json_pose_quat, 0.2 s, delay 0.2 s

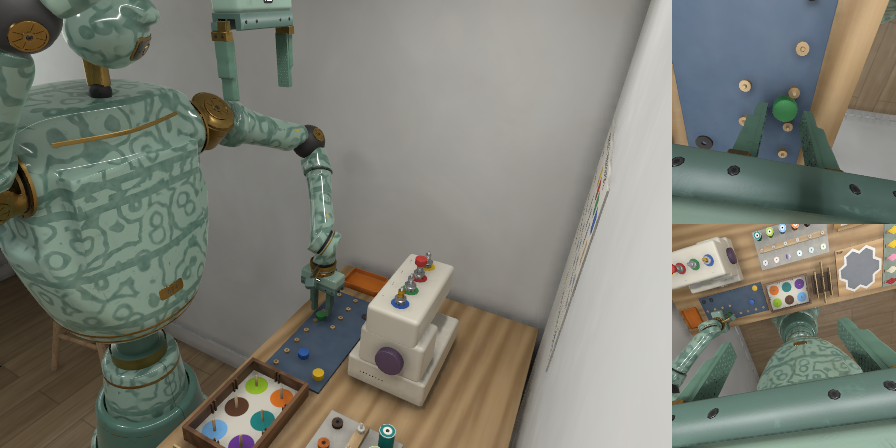R 382 11 712, 6 0 -100, 0 -100 0, 110. L 289 366 48, 1 -1 -100, -100 7 -1, 35. Base. Camera 801 -520 847, -42 78 -46, 87 50 4
{"right": {"position": [0.382, 0.011, 0.712], "rotation": [0.000, 1.000, -0.002, 0.030], "gripper": 0.110}, "left": {"position": [0.289, 0.366, 0.048], "rotation": [0.002, 0.682, -0.731, 0.006], "gripper": 0.035}, "base": [0.000, 0.000, 0.000]}

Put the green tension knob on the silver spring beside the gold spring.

{"left": {"position": [0.288, 0.366, 0.023], "rotation": [0.003, 0.682, -0.732, 0.006]}}
